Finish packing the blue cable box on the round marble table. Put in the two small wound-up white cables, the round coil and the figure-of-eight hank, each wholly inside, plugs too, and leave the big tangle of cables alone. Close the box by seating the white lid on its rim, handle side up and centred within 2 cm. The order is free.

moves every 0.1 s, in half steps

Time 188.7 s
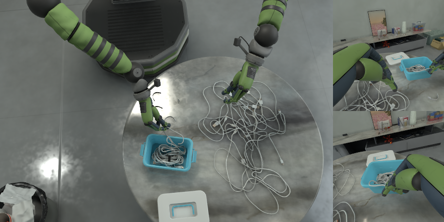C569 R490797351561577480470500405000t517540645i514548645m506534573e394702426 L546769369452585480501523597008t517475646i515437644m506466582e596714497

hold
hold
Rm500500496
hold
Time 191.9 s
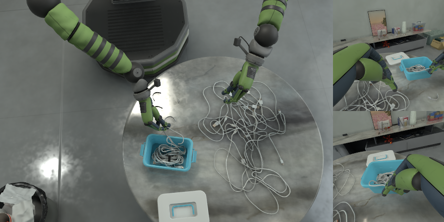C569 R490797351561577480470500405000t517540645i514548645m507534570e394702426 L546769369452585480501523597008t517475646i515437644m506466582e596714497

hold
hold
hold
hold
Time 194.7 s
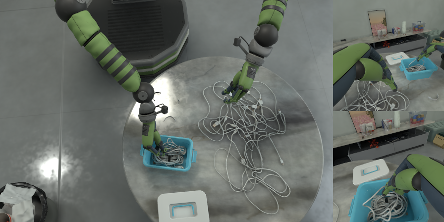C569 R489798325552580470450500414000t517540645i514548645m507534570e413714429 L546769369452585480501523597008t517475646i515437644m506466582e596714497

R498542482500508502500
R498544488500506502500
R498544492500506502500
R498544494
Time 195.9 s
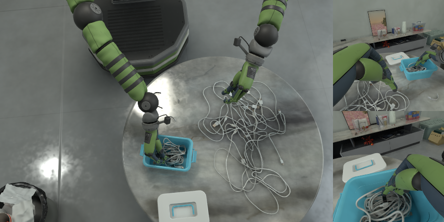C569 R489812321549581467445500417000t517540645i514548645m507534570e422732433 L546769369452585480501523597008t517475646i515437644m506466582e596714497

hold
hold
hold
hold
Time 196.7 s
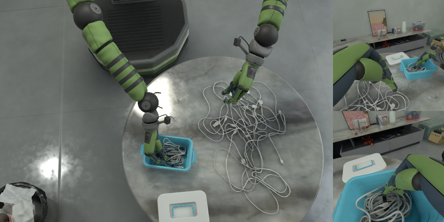C569 R489812321549581467445500417000t517540645i514548645m507534570e422732433 L546769369452585480501523597008t517475646i515437644m506466582e596714497

hold
hold
hold
hold
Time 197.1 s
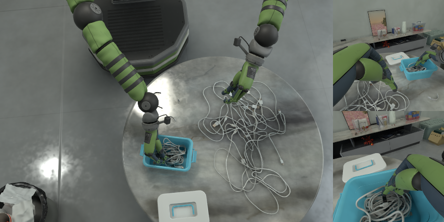C569 R489812321549581467445500417000t517540645i514548645m507534570e422732433 L546769369452585480501523597008t517475646i515437644m506466582e596714497

hold
hold
hold
hold
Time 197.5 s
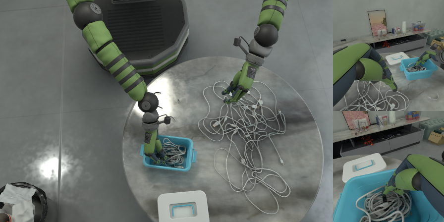C569 R489812321549581467445500417000t517540645i514548645m507534570e422732433 L546769369452585480501523597008t517475646i515437644m506466582e596714497

hold
hold
hold
hold
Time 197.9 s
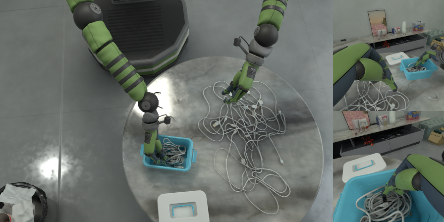C569 R489812321549581467445500417000t517540645i514548645m507534570e422732433 L546769369452585480501523597008t517475646i515437644m506466582e596714497

hold
hold
hold
hold
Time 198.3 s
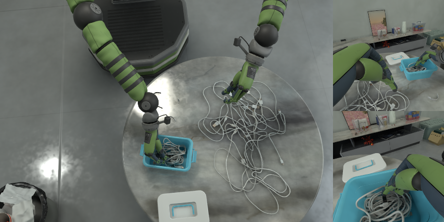C569 R489812321549581467445500417000t517540645i514548645m507534570e422732433 L546769369452585480501523597008t517475646i515437644m506466582e596714497

hold
hold
hold
hold
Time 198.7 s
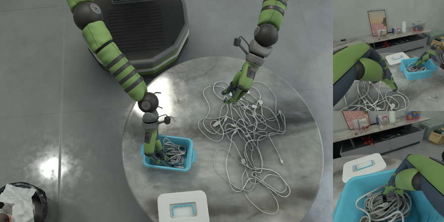C569 R489812321549581467445500417000t517540645i514548645m507534570e422732433 L546769369452585480501523597008t517475646i515437644m506466582e596714497

hold
hold
hold
hold
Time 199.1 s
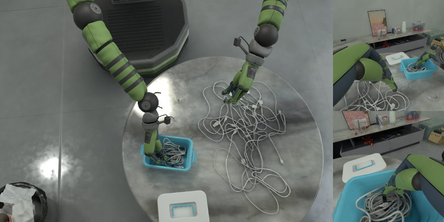C569 R489812321549581467445500417000t517540645i514548645m507534570e422732433 L546769369452585480501523597008t517475646i515437644m506466582e596714497

hold
hold
hold
hold
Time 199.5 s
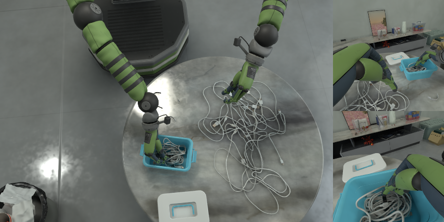C569 R489812321549581467445500417000t517540645i514548645m507534570e422732433 L546769369452585480501523597008t517475646i515437644m506466582e596714497

hold
hold
hold
hold
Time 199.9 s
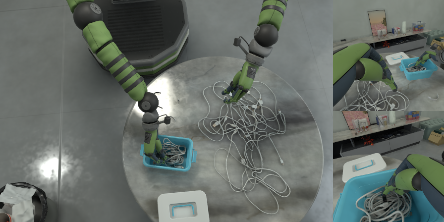C569 R489812321549581467445500417000t517540645i514548645m507534570e422732433 L546769369452585480501523597008t517475646i515437644m506466582e596714497

hold
hold
hold
hold
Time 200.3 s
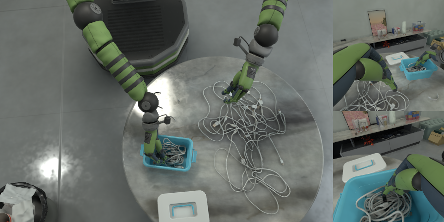C569 R489812321549581467445500417000t517540645i514548645m507534570e422732433 L546769369452585480501523597008t517475646i515437644m506466582e596714497

hold
hold
hold
hold
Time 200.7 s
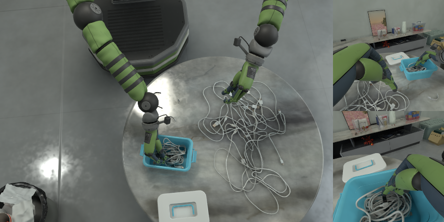C569 R489812321549581467445500417000t517540645i514548645m507534570e422732433 L546769369452585480501523597008t517475646i515437644m506466582e596714497

hold
hold
hold
hold
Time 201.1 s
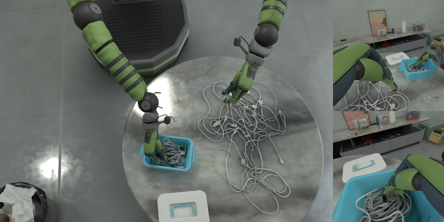C569 R489812321549581467445500417000t517540645i514548645m507534570e422732433 L546769369452585480501523597008t517475646i515437644m506466582e596714497

hold
hold
hold
hold
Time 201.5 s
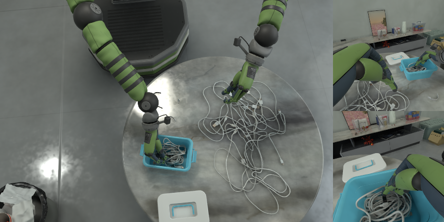C569 R489812321549581467445500417000t517540645i514548645m507534570e422732433 L546769369452585480501523597008t517475646i515437644m506466582e596714497

hold
hold
hold
hold
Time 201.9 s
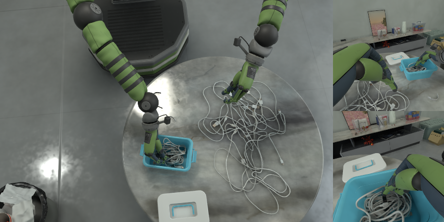C569 R489812321549581467445500417000t517540645i514548645m507534570e422732433 L546769369452585480501523597008t517475646i515437644m506466582e596714497

hold
hold
hold
hold
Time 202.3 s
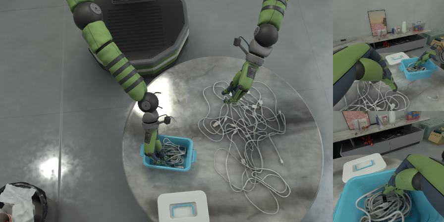C569 R489812321549581467445500417000t517540645i514548645m507534570e422732433 L546769369452585480501523597008t517475646i515437644m506466582e596714497

hold
hold
hold
hold
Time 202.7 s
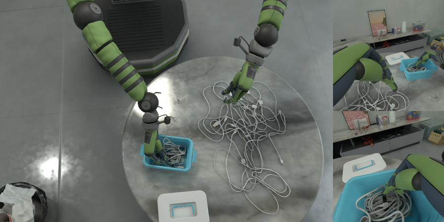C569 R489812321549581467445500417000t517540645i514548645m507534570e422732433 L546769369452585480501523597008t517475646i515437644m506466582e596714497

hold
hold
hold
hold
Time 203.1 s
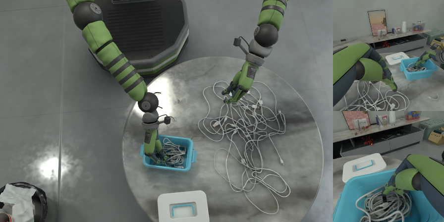C569 R489812321549581467445500417000t517540645i514548645m507534570e422732433 L546769369452585480501523597008t517475646i515437644m506466582e596714497

hold
hold
hold
hold
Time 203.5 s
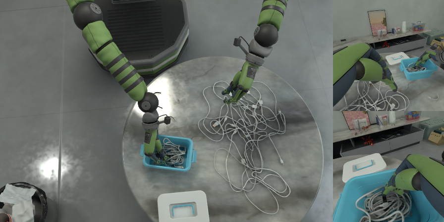C569 R489812321549581467445500417000t517540645i514548645m507534570e422732433 L546769369452585480501523597008t517475646i515437644m506466582e596714497

hold
hold
hold
hold
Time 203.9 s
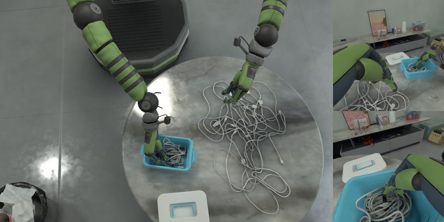C569 R489812321549581467445500417000t517540645i514548645m507534570e422732433 L546769369452585480501523597008t517475646i515437644m506466582e596714497

hold
hold
hold
hold
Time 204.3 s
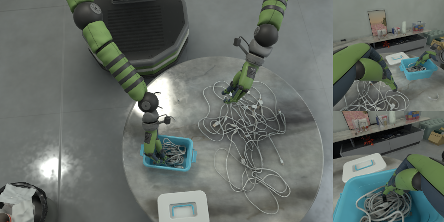C569 R489812321549581467445500417000t517540645i514548645m507534570e422732433 L546769369452585480501523597008t517475646i515437644m506466582e596714497

hold
hold
hold
hold
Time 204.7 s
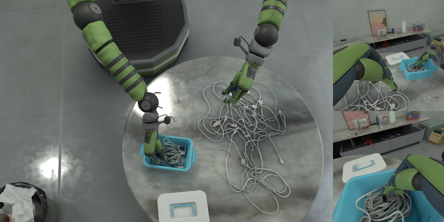C569 R489812321549581467445500417000t517540645i514548645m507534570e422732433 L546769369452585480501523597008t517475646i515437644m506466582e596714497

hold
hold
Rm500500497
Rt500525495i505474485m500500499
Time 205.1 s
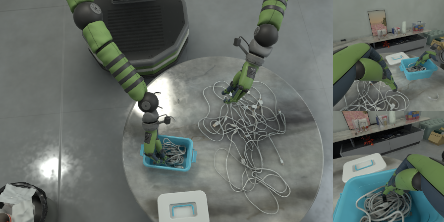C569 R489812321549581467445500417000t517540645i514548645m507534570e422732433 L546769369452585480501523597008t517475646i515437644m506466582e596714497

Rt499502501i502494494m500500502
Rt498483501i500511498m500500509
Rt498478501i500514499m500500508
Rt497479500
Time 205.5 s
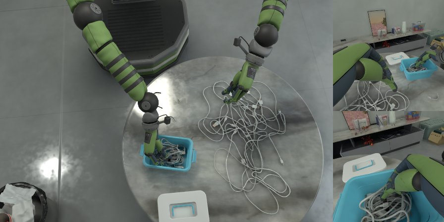C569 R489812321549581467445500417005t517526647i515559643m507532577e422732433 L546769369452585480501523597008t517475646i515437644m506466582e596714497

Rt498489500m500502505
Rt498496500m500501502
Rt499498500m500501502
Rm500501502
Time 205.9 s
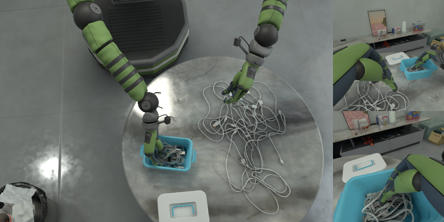C569 R489812321549581467445500417011t516521647i515563644m506532579e422732433 L546769369452585480501523597008t517475646i515437644m506466582e596714497

hold
hold
hold
Ri501500500
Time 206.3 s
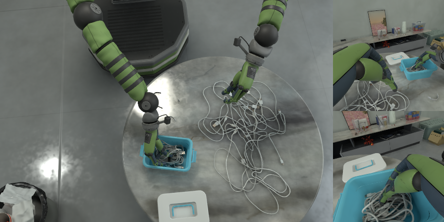C569 R489812321549581467445500417012t516521647i515563644m506532580e422732433 L546769369452585480501523597008t517475646i515437644m506466582e596714497

hold
R490490500
R482480500
R472470498
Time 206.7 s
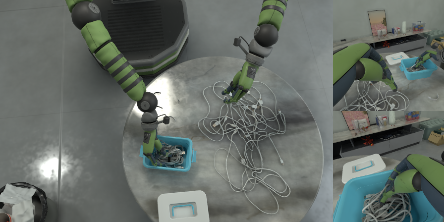C569 R488810321549581467445500417012t516521647i516562644m506532580e421730432 L546769369452585480501523597008t517475646i515437644m506466582e596714497

R470466498
R466462498i499500500
R464458501
R458448505
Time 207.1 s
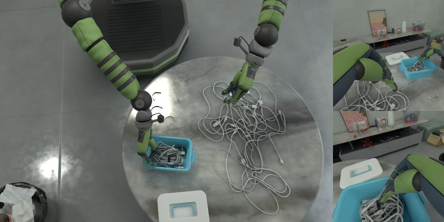C569 R483805320549581467445500417012t516521647i515562644m506532580e415723429 L546769369452585480501523597008t517475646i515437644m506466582e596714497

R456436513
R454426517
R454422523
R460428523
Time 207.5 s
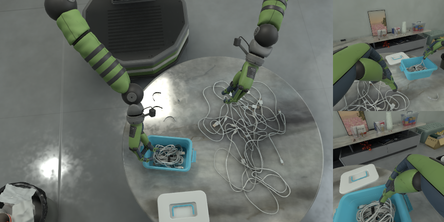C569 R476794322549581467445500417012t516521647i515562644m506532580e406709427 L546769369452585480501523597008t517475646i515437644m506466582e596714497

R468442518
R478460512
hold
hold
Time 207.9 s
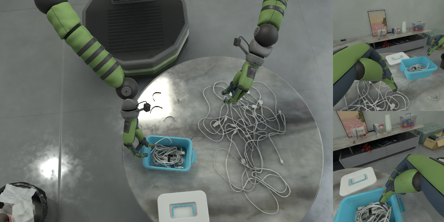C569 R473788324549581467445500417012t516521647i515562644m506532580e401701427 L546769369452585480501523597008t517475646i515437644m506466582e596714497

hold
Rt499499499
R498498502m500501502
hold
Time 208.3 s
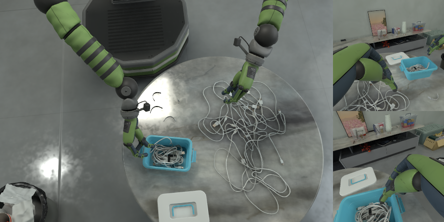C569 R473788324549581467445500417010t516523647i515562644m506533580e400700427 L546769369452585480501523597008t517475646i515437644m506466582e596714497

Rt499497499m500501502
hold
hold
hold
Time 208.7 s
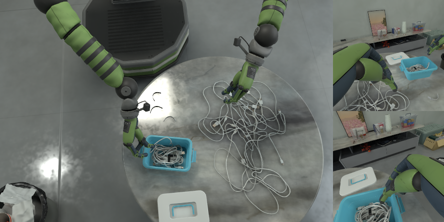C569 R473788324549581467445500417010t517523647i515562644m506533581e400700427 L546769369452585480501523597008t517475646i515437644m506466582e596714497

Rt499496498
Rm500501502
hold
hold
